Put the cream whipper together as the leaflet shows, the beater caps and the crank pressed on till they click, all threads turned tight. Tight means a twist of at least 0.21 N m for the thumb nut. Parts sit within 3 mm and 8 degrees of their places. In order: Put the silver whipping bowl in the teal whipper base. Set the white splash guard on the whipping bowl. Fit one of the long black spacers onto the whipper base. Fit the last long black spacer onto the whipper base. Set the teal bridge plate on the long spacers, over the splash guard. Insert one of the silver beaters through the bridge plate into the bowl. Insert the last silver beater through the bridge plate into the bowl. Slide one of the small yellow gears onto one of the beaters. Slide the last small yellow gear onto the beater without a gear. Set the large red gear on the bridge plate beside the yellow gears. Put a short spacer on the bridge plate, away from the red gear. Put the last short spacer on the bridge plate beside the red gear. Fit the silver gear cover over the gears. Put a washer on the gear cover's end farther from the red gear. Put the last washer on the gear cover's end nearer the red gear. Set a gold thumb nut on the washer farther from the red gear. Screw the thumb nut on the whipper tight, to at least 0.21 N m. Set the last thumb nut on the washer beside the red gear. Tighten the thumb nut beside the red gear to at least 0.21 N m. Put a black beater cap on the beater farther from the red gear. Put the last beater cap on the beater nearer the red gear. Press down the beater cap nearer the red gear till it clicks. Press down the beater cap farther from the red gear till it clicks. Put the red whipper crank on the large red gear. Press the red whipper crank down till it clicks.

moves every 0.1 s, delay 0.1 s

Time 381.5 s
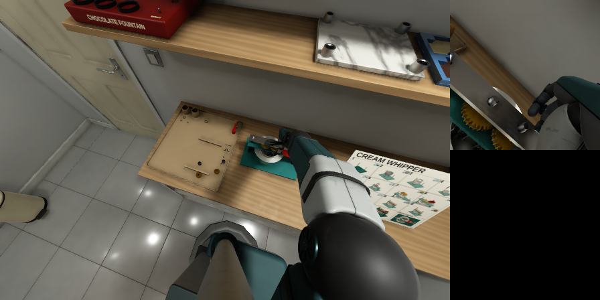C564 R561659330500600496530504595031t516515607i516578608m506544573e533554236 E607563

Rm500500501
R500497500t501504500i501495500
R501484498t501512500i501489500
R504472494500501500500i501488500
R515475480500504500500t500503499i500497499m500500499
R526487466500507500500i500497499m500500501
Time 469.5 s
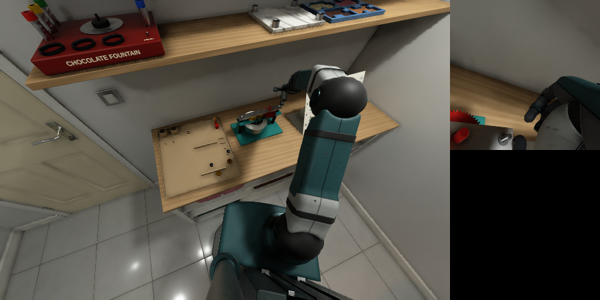C559 R579649418500600499521501598012t518528607i517567608m506543574e559558311 E510558

Rt501475517i498530516
Rt499467512i500532508
Rt499474504i501521501
Rt498486500i501509499
Rt498493499
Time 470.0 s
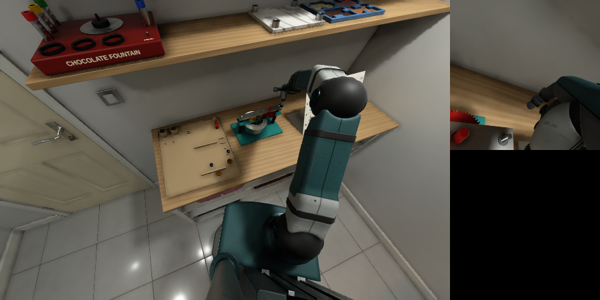C559 R579649418500600499521501598067t517492624i515604624m506543574e559558311 E510558

hold
hold
R498486493t500510501i500495501
R496476484t500517501i500489501
R491485468t500516501i500487501
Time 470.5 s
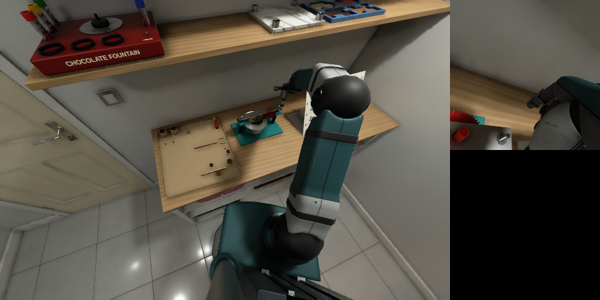C559 R578646416500600500521500598064t516493624i516602625m506543574e559557309 E510558

R488503456500499500500t499513500i499487500
R486515451t499514500i499487500
R486519450t500514500i500487500
R487522452t500506500i500487500
R488525457t500503500i500495500
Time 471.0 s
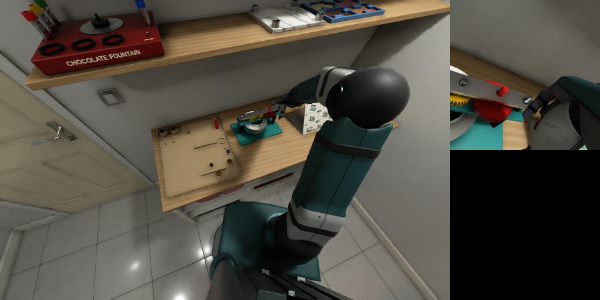C559 R572649392500600500520499598031t515516624i515580625m506543574e555545295 E510558

R490529466499499500500t500502500i500495500
R493532476
R496531487t500499500i500499500
R498527494t500503500i500496500
R499515498t500502500i500499500
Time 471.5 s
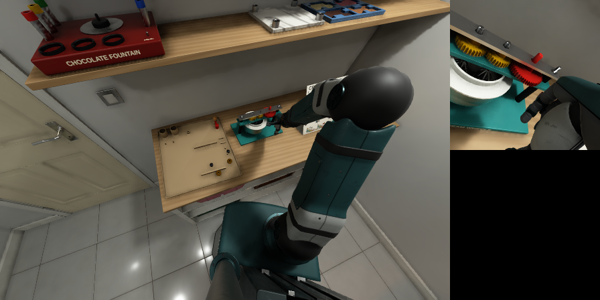C559 R568665378500600500519500598026t515518624i515574625m506543574e554544294 E510558

R500505499t500504500i500496500
Rt500501500i500501500
R500500500
R500500500
R500497500e500497500
R500491500e500492500
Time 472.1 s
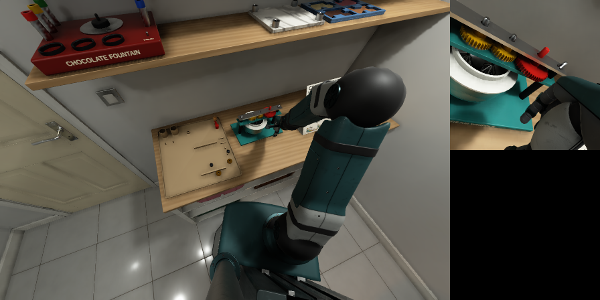C559 R568668378500600500519500598023t515521624i515573625m507543574e555545296 E510558

R500486500e500486500
R500481500e500481500
R500476500e500477498
R500473500e499476496
R500476500e500478497
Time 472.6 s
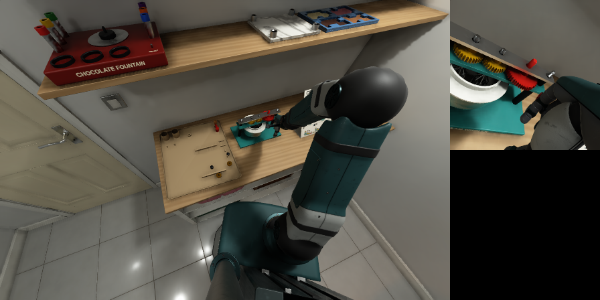C559 R568666378500600500519500598023t515521624i515573625m507543574e555546296 E510558

R500480500e500480500
R500481500e500480501
R500480500e500479501
R500479500e500479500
R500480500e500480501
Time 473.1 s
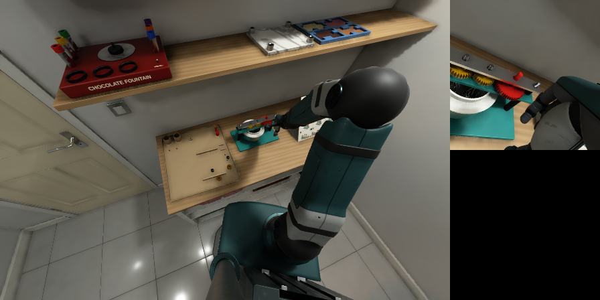C559 R568666378500600500519500598023t515521624i515573625m507543574e555546295 E510558

R500479500e500479499
R500480500e500480500
R500480499e500480500
R500481500e500480501
R500480500e500480501
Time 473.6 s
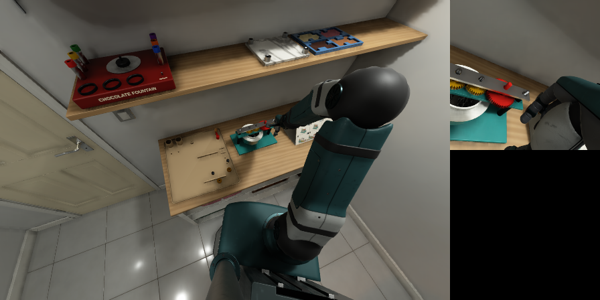C559 R568666378500600500519500598023t515521624i515573625m507543574e555545295 E510558

R500479500e500479500
R500478500e500479500
R500480500e500479501
R500484500e501481504
R500490500e501486504
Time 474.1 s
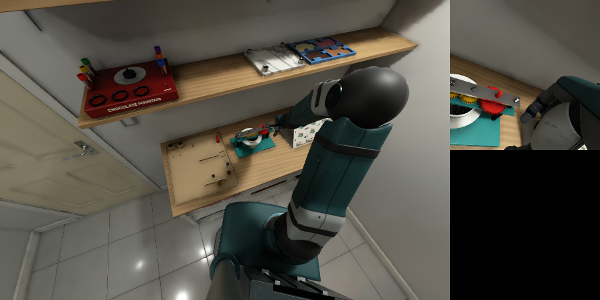C559 R568666378500600500519500598023t515521624i515573625m507543574e555546295 E510558

R501495500
hold
R500499500
hold
hold
R488509493500498500500
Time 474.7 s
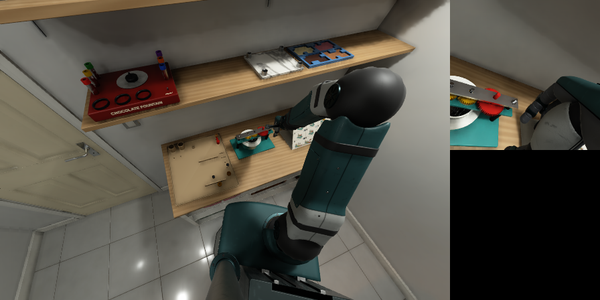C559 R568668378500600500519500598023t515521624i515573625m507543574e555545296 E510558

R474519486500495500500
R465526482500493500500
R460529480500492500500
R458531479500491500500
R457531479500490500500
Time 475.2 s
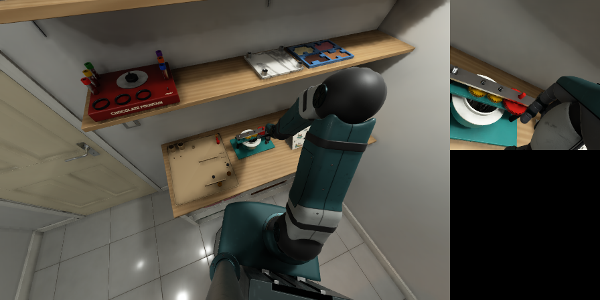C559 R555678371500600500510500599023t515521624i515573625m507543574e551547300 E510558

R456531479500490500500
R456531478500490500500
R457531478500489501500
R457531479500489501500
R456531479500489501500
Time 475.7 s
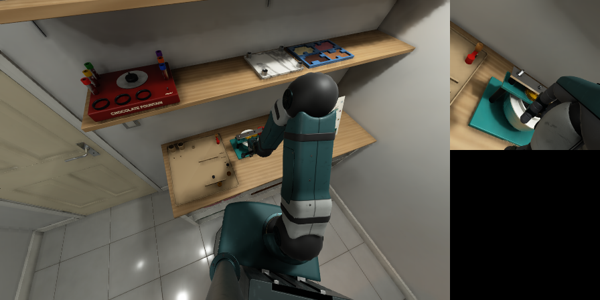C559 R533695359501600500491500600023t515521624i515573625m507543574e540556310 E510558

R456531478500488500500
R458532479500488500500
R462534481500489501500
R470536485500492501500
R479536489500494501500
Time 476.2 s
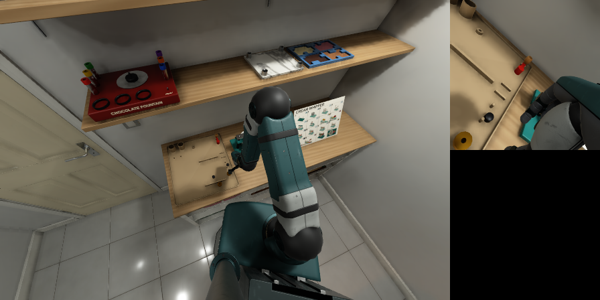C559 R512712349501600500470500595023t515521624i515573625m507543574e524571319 E510558

R488533493
R494526496
R497515498500499500500
hold
R499500500
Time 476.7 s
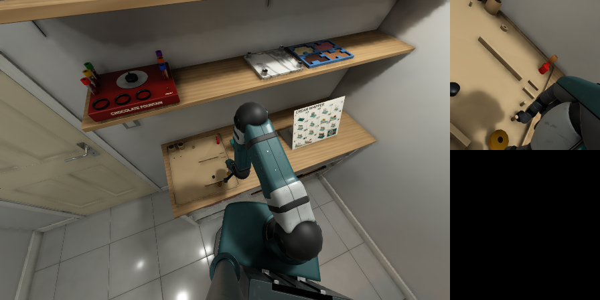C559 R505727345500600500465500593023t515521624i515573625m507543574e517586325 E510558

hold
hold
hold
R500509500
R499518500
R499521500
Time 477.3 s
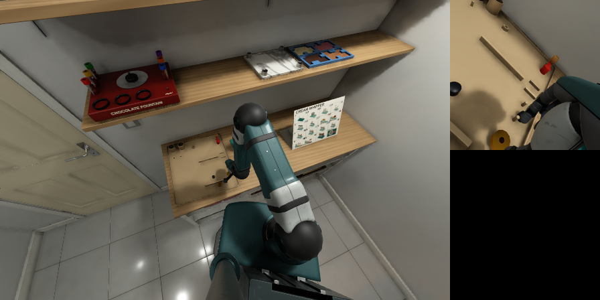C559 R505729346500600500464500593023t515521624i515573625m507543574e517588325 E510558

R499519500
R500516500
R500512500
hold
R500502500
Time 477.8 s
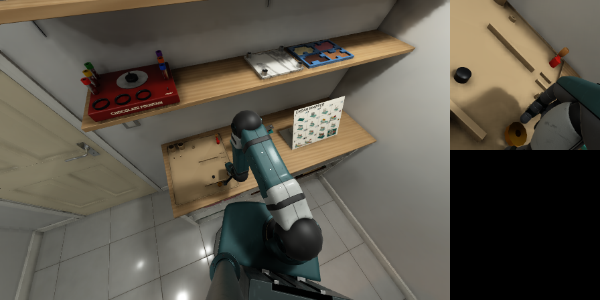C559 R505738346500600500464501593023t515521624i515573625m507543574e516597328 E510558

hold
hold
Rt500505500i500495500
hold
Rt500505500
R501500499t500505500i500494500
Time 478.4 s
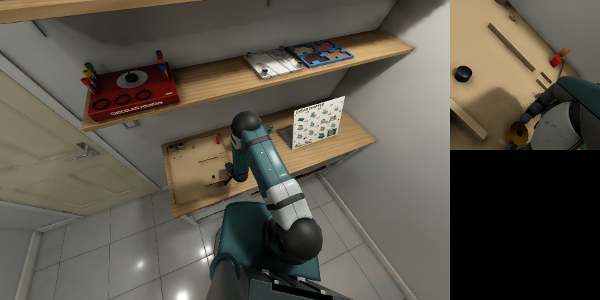C559 R505739346500600500464500593019t515524624i515572626m507543574e516598328 E510558

Ri500494500
Rt500505500i500494500
Rt500503499i501495499
Rt501509497i502490497m500500498
Rt501515495i502484495m500500497
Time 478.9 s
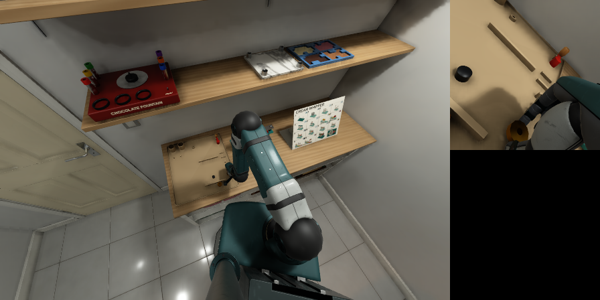C559 R505738345500600500464500593014t515527625i515568626m507543574e516598328 E510558

Rt501516495i502484495m500500497
Rt500510497i501489497m500500497
Rt500506499i501494499m500500497
Rm500500497
Rm500500497
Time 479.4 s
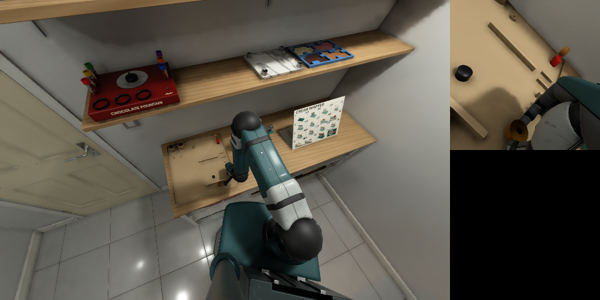C559 R505739345500600500464500593012t515528624i515567625m507543569e516598328 E510558

Rm500500497
hold
Rm500501498
hold
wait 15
R500489501
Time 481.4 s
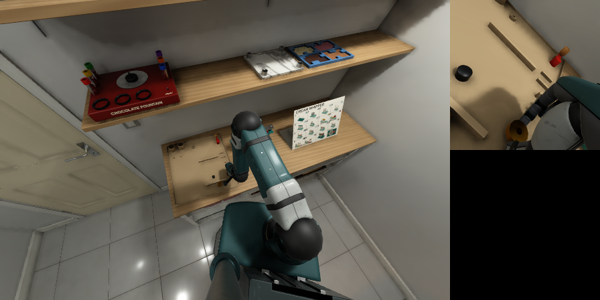C559 R505738345500600500464500593013t515527624i515567625m507544565e516598328 E510558

R500477501t502507498m500500499
R502465504500501500500
R504459509500502500500
R506456518500503500500t501507498i501492498
R508457526500504500500t500509498i501491498
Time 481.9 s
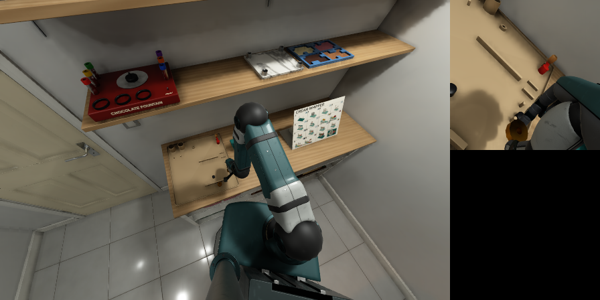C559 R506725348500600500465500594013t516528624i515567625m507544564e518584324 E510558

R511463533500506500500t500511498i501489497m500501499
R514468538500506500500t500512497i502488497
R515471541500506500500t501510497i502489497
R515473543500506500500t500506499i501494499
R516474543500505500500
